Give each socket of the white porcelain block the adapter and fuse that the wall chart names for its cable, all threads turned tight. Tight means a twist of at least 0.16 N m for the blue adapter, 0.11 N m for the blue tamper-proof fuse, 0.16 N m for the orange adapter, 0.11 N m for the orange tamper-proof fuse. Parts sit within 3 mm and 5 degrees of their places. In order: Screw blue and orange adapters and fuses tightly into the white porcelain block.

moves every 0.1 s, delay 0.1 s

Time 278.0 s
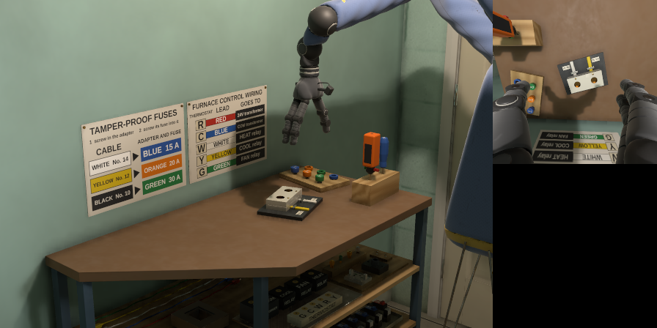C517 R546643793500600500432500427152t500408677i515590678m485590678e644528837

R500499498
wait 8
R501500500t500501500i500499500m500499500
R504504507500498500500t500509500i500491500m500491500
R508508515500496500500t500512500i500488500m500488500
R512512522500495500500t500511500i500489500m500489500
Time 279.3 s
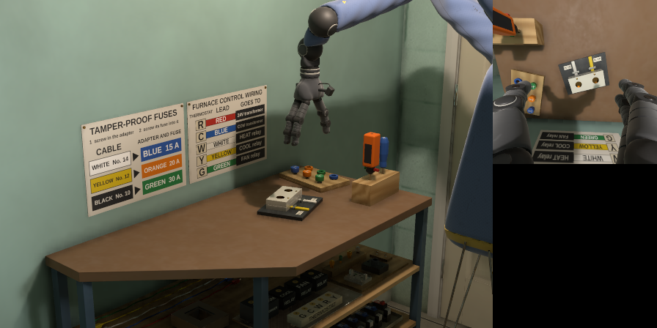C517 R548645797500600500434500425143t500416677i515582679m485582679e646530839

R513514525500493500500t500509499i500490499m500490499
R513515526501492500500t500507500i500489500m500489500e514507514
R513515526501492500500t500506500i500489500m500489500e514506512
R513514526500492500500t500506500i500489500m500489500e515507513
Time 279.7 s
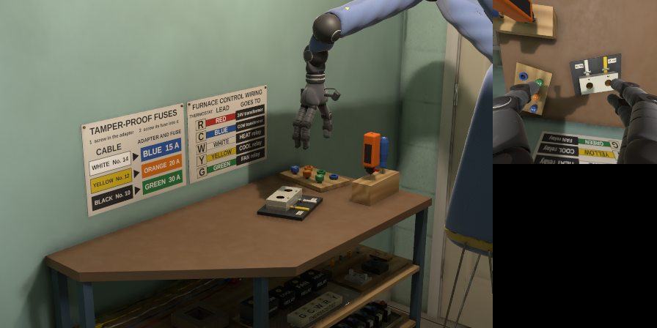C517 R553652808500600500442500418120t500426677i515569678m485569678e652532845

R513514526500492500500t500507500i500489500m500489500
R513515527501492500500t500507500i500489500m500489500
R513516526501492500500t500508500i500489500m500489500
R513515526500492500500t500508500i500488500m500488500
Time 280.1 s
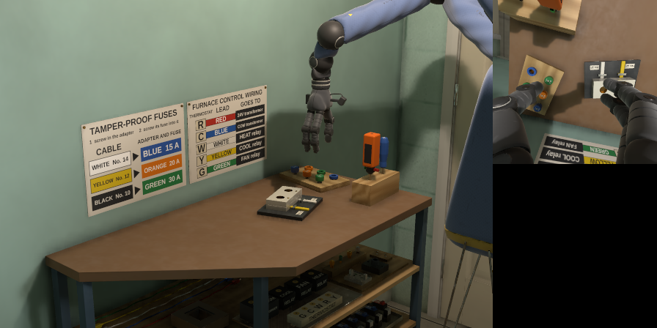C517 R559659820500600500453500412100t500434677i515556678m485556678e658536851

R513514526500492500500t500509499i500488497m500488497e514508512
R513514526501492500500t500509500i500488492m500488492e514507511
R514514526501492500500t500509500i500488486m500488486e513508510
R513515526500492500500t500509500i500488485m500488485e513509511
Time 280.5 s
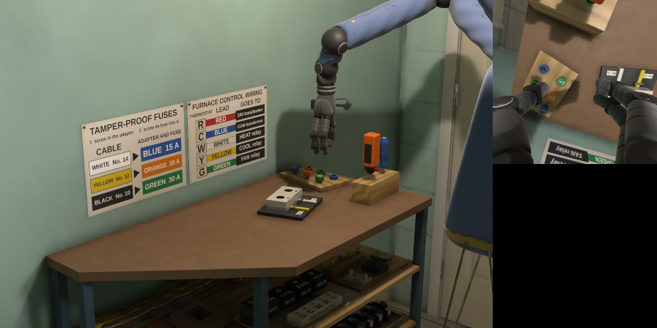C517 R565666832500600500464500407073t500445677i515540671m485540671e665539855

R513515527500493500500t500511494i500489489m500489489
R513516525501493500500t500512490i500497495m500497495
R512518524501492501500t500512485i500498498m500498498e513520515
R511520523501492500500t500512487i500497500m500497500e512527518
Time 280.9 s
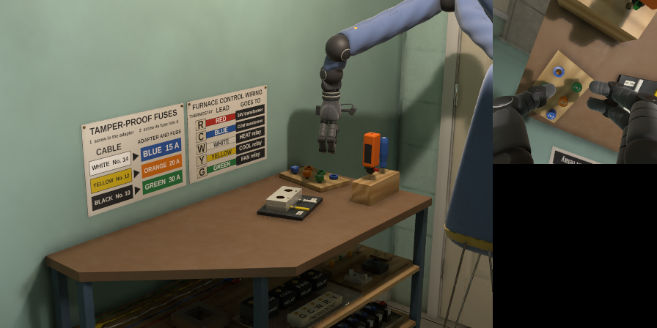C517 R570673844500600500475500403050t500459667i515532660m485532660e670544860

R511522521500492500500t500510491e509527516
R508525515500492500500t500505499i500498499m500498499e503521511
R504527508501492500500i500494498m500494498e500524511
R502523502501494500500t500498500i500499500m500499500e499529512
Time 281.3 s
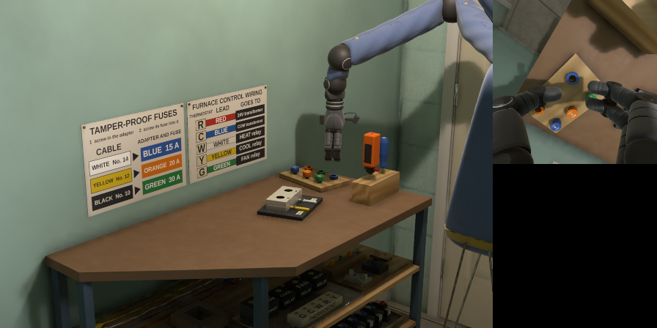C517 R574686851500600500488500401037t500468661i515527659m485527659e673554866

R501516500501496500500t500500498e500524509
R500507499t500502498i500502501m500502501e500511504
hold
hold
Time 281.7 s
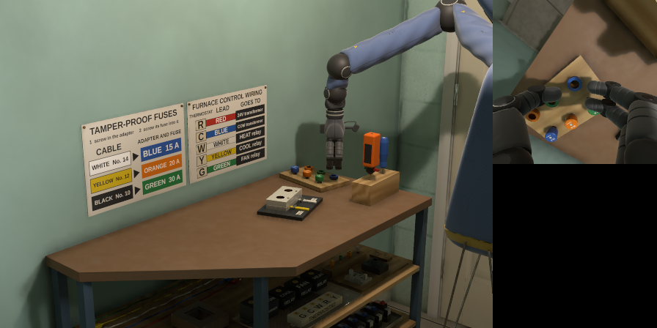C517 R574689851500600500491500400036t500469659i515528660m485528660e673559868

hold
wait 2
R500498498
hold
hold
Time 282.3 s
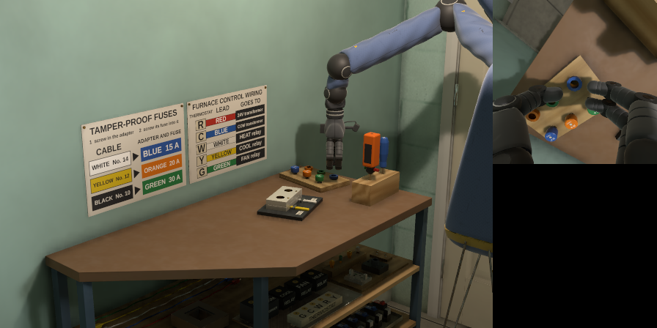C517 R574689851500600500490500400036t500469659i515528660m485528660e673559868

R500498498
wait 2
R501507500
R502516501
R502520501
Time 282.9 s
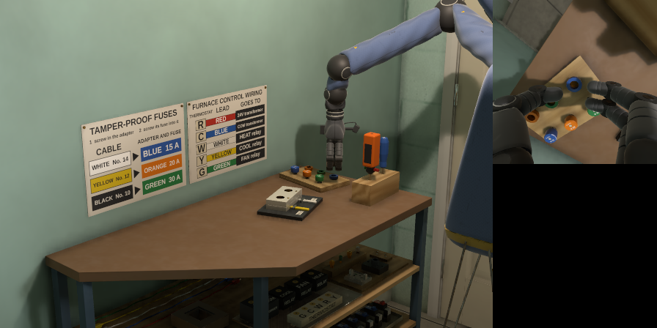C517 R574694852501600500491500400036t500469659i515528660m485528660e672561868

R501518500500499501500
R501515499
R500510499
hold
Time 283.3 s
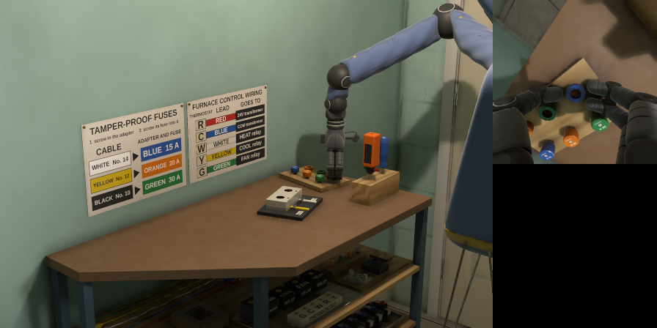C517 R574700852500600500491500400036t500469659i515528660m485528660e671566870

R500500498
hold
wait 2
R500500499
R500501499
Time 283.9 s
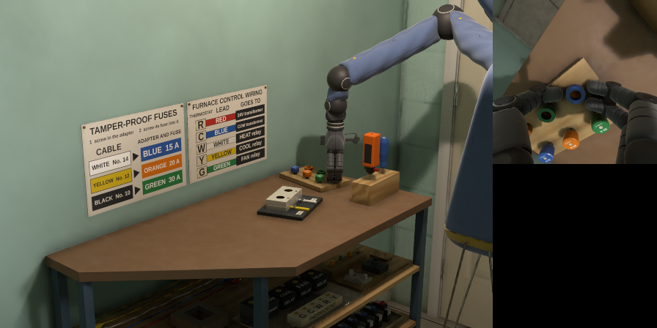C517 R574700852500600500491500400036t500470659i515528660m485528660e671566870

hold
R500498499
hold
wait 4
R500499498t500506500i500495500m500495500
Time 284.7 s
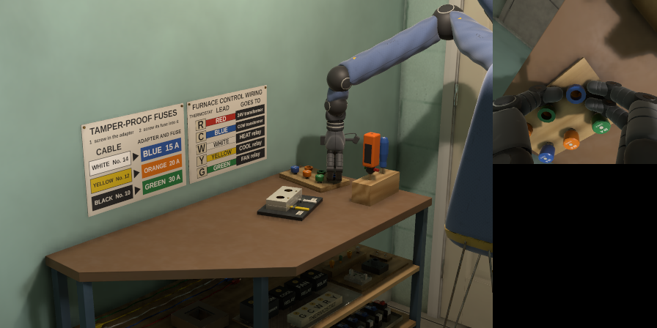C517 R574700852500600500491500400036t500470659i515528660m485528660e671566870

hold
Ri500495500m500495500
Rt500503500i500495500m500495500
Rt500497500i500495500m500495500
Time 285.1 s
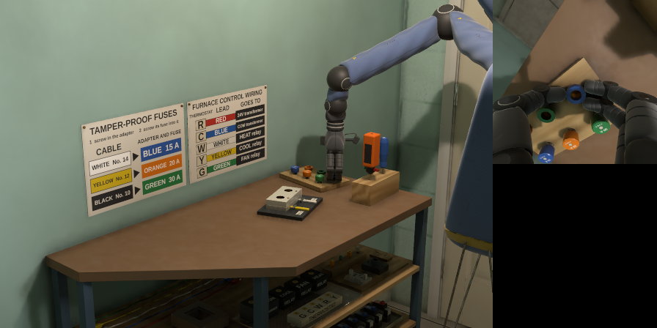C517 R574700852500600500491500400025t500475659i515523660m485523660e671566870

Ri500495500m500495500
Rt500499500i500500499m500500499
Rt500503498i500500499m500500499
Rt500506498i500500499m500500499
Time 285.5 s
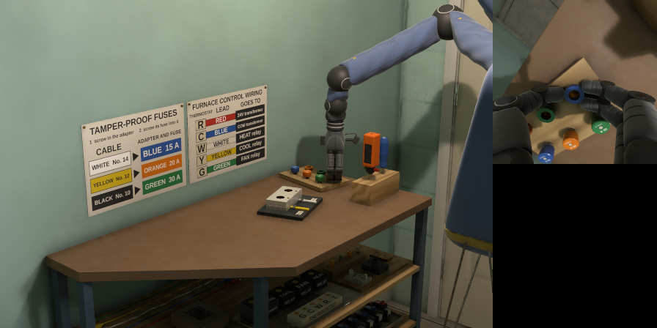C517 R574700852500600500491500400025t500473659i515521660m485520660e671566870

Rt500506498i500498499m500497499
R501498499t500505499i500497499m500496499
R501497499i500496499m500495499
R500494499
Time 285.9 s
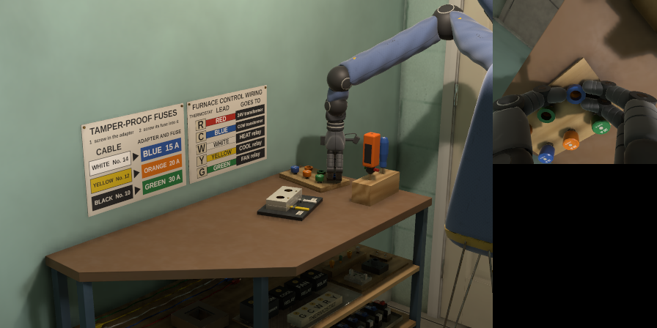C517 R574700852500600500491500400022t500476658i515521660m485520660e672566870

R500490498t500504499
R500484498
R499476498
R496470494500495500500
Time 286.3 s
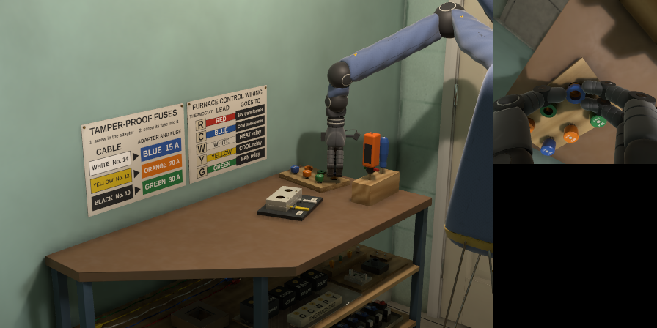C517 R574694852500600500491500400022t500476658i515520660m485520660e673563869

R491471488500484500500e493481491
R487478482500470499500e484480487
R482486477501458499500e477482485
R480492474500450500500e474485484
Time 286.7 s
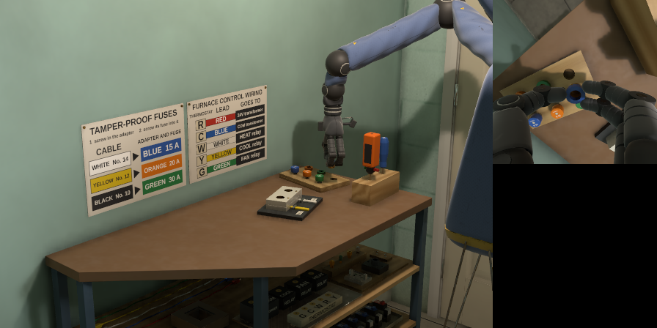C517 R569685845500600500532500405022t500476658i515520660m485520660e667554864

R480495474500448500500e473485483
R480497474500448500500e473486482
R480496473500448500500e473486481
R480496473500448500500e474487481
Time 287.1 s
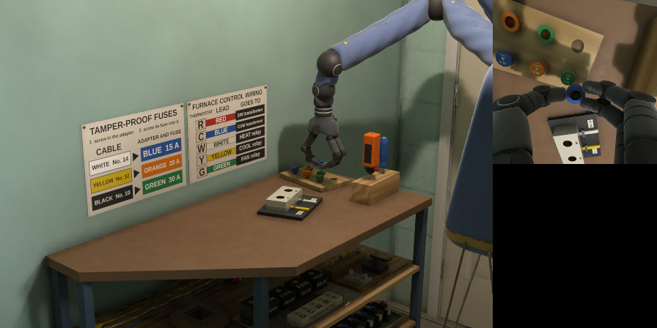C517 R560684834501600500589499455022t500476658i515520660m485520660e656547856

R480496473500447501500e475486479
R480496474500448501500e475486478
R480496474500448500500e475487477
R479496473500447500500e474486475
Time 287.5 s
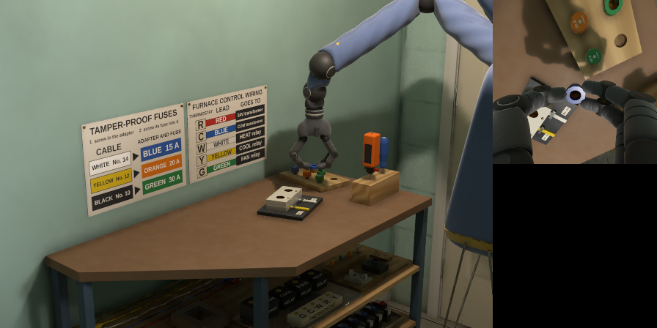C517 R550683822501600500592499540022t500476658i515520660m485520660e644540845

R480496473500448500500e475486473
R480495473500448500500e476486472
R481496473499448500500e476487471
R480496474499448501500m500495497e477487470
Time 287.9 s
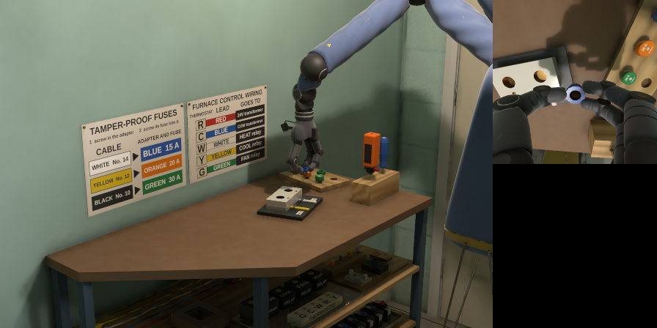C517 R542681811501600500537500593022t500476658i515520660m485520660e633533832

R481497475500448501500
R483497478500453500500e481496477
R487497482500464500500e488505492
R492498489500478500500e493506499
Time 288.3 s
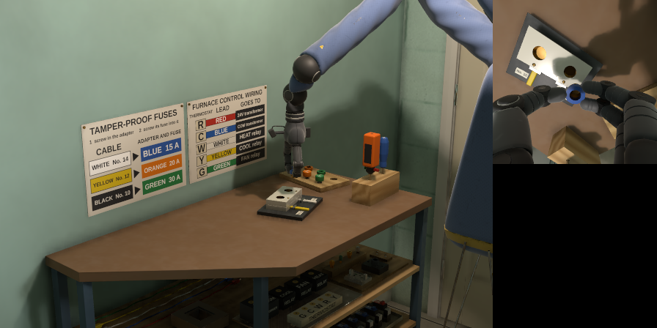C517 R535681803500600500476500597021t500476659i515520660m485519659e626530822

R497499496500490501500e497504500
hold
R501498498
hold
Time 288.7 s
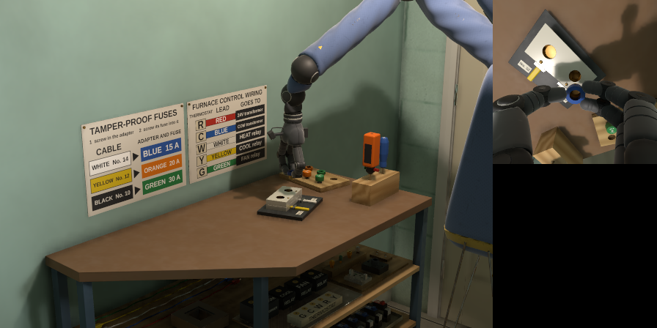C517 R535681802500600500471500596021t500476659i515520660m485519659e626530822

hold
R495509497
R491518496
R492522496
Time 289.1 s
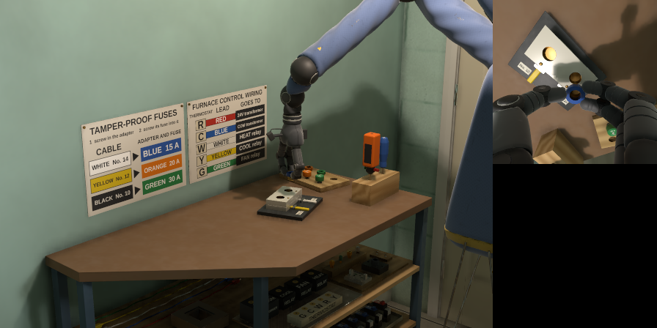C517 R533685802500600500471500596021t500476659i515520660m485519659e623533822

R495520497500500500500e488523508
R498515498e493523513
R500510499e496519512
Re498512507
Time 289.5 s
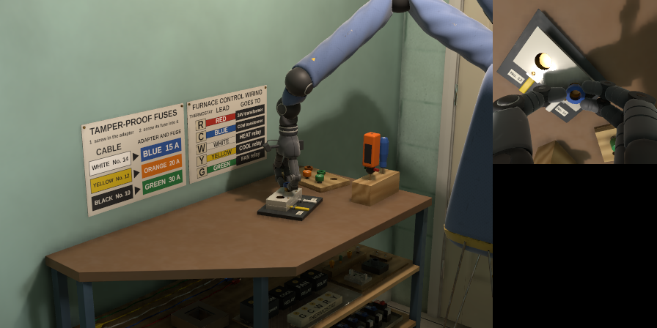C517 R531692801500600500471500596021t500475659i515520660m485519659e620540826

R500501498
hold
hold
R500499499500508500500t500505498
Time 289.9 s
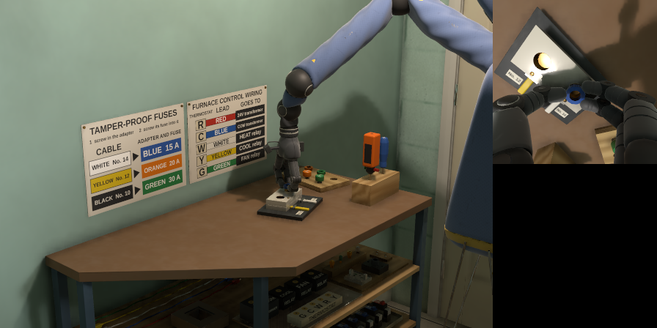C517 R531692801500600500471500596021t500476658i515520660m485519659e620541826

R500499499500519500500t500506498m500495498
R501499498500534500500
R501499498500546500500i500496499
R501500498500551500500
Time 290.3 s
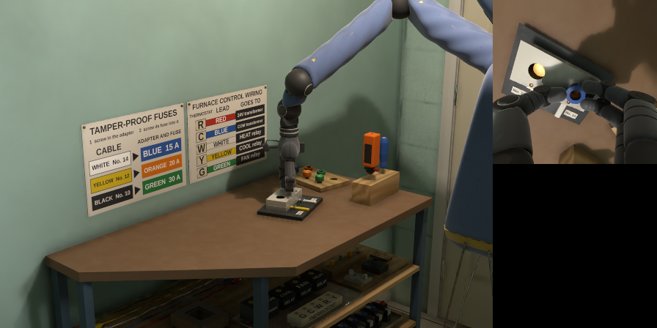C517 R531692801499600500527500596021t500476659i515520660m485520659e622547832

R501499498500551499500e500520513
R501500497500550499500
R500500497501551500500
R501500497501551500500
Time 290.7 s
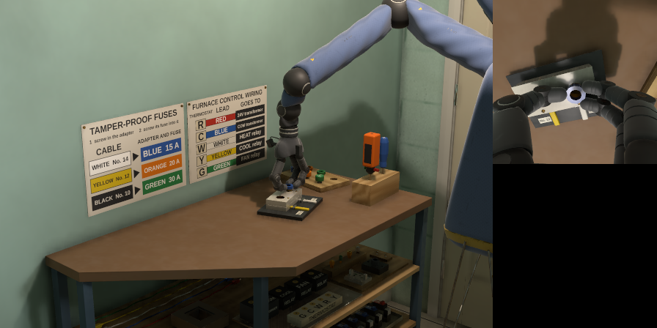C517 R531692801500600500580500559021t500476659i515520660m485520659e623555838

R501500497500551500500e500521510
R501500497500551500500
R501500496500550500500
R500500496500550499500
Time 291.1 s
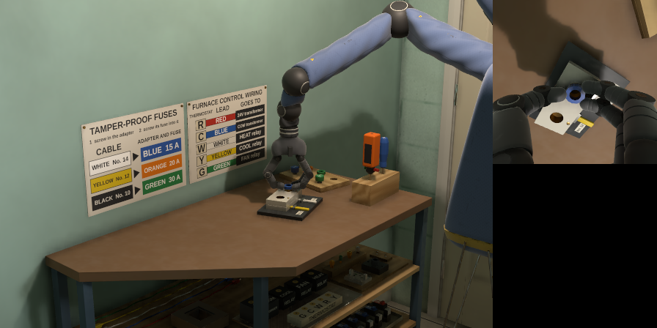C517 R531692801500600500598500479021t500476659i515519660m485519659e624563843

R500500496500550499500e497520506
R500500496501551500500e497519505
R500500496501550500500e498518505
R499500496500550500500
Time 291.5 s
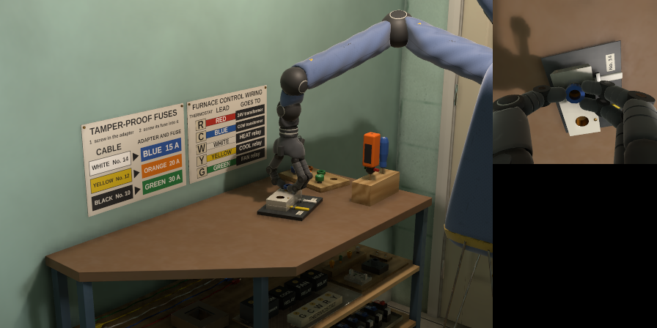C517 R531692801500600500564500423021t500475659i515519660m485518659e624570846

R499500496500550500500
R499500496500550500500
R499500496500551500500e498516503
R499499496500550499500
